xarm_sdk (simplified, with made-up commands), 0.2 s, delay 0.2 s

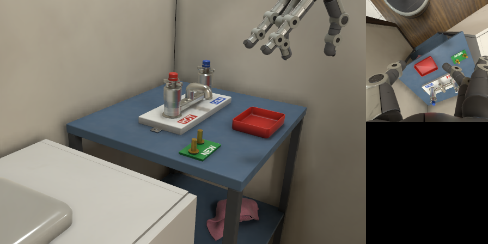R 601 -63 234, -1 0 -100, 54 84 -1, 92, tips 0 -65 176, 30 122 160, 0 50 178, -30 122 160. Base. Camera 397 714 369, 50 -78 -38, -83 -56 4
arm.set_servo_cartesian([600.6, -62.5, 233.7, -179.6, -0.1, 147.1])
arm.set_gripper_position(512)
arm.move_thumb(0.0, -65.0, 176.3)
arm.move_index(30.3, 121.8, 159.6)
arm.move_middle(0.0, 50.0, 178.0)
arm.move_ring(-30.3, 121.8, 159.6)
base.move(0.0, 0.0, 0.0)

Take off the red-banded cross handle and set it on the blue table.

arm.set_servo_cartesian([615.4, -9.7, 223.9, -179.9, 0.1, 130.8])
arm.set_gripper_position(335)
arm.move_thumb(0.0, -49.9, 176.2)
arm.move_index(30.3, 124.4, 157.0)
arm.move_middle(0.0, 30.9, 178.1)
arm.move_ring(-30.3, 124.4, 157.0)
